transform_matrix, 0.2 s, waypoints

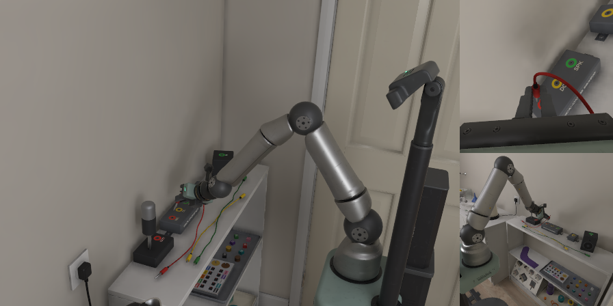R 670 -35 116, 77 -30 -56, -60 -64 -48, 11. Camera 10 1392 1069, 29 -85 -44, -94 -33 3
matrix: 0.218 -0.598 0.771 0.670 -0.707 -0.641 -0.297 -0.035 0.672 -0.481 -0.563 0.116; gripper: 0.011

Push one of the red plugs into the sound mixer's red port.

matrix: 0.327 -0.521 0.789 0.674 -0.610 -0.754 -0.245 -0.025 0.722 -0.401 -0.564 0.114; gripper: 0.000
